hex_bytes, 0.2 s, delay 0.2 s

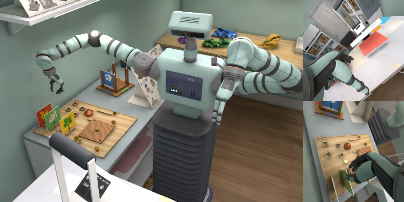R -536 818 1339, -41 91 -2, 91 41 3, 16, tips 13 25 105, 20 54 105, 5 54 105. L 218 524 725, 0 100 0, 45 0 89, 81, tips 13 10 103, 18 -89 104, 3 -90 105. Base. Camera 1036, 0 55 83, 100 0 0

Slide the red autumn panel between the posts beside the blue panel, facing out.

71974D93D83C9109F5CCD800800800800800800800800800800800800800800800000800800800800800800800800800800800800
